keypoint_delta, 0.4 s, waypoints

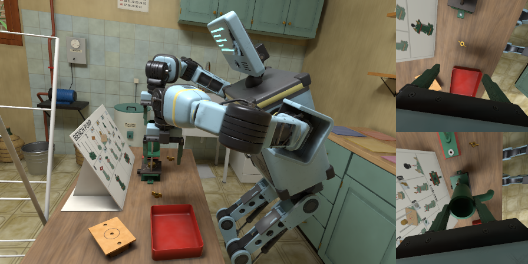R -148 291 930, 0 100 0, 99 0 14, 58. L -81 356 726, 0 100 1, 99 0 14, 100. Base. Camera 537, 4 32 95, 99 -11 0

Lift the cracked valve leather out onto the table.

R501387503510500502490500499 L500500500496500500505500501 B500500500
